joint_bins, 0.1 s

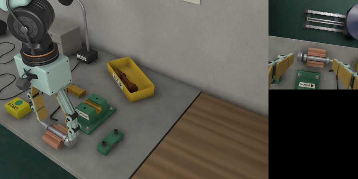R joints -33 43 115 0 22 -57, 609 382 876, 0 0 -100, -100 0 0, 126. Torso joints 164. Camera 1135 33 1482, -45 64 -62, 82 58 1

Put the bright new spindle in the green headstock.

128 129 128 128 127 128 182 128
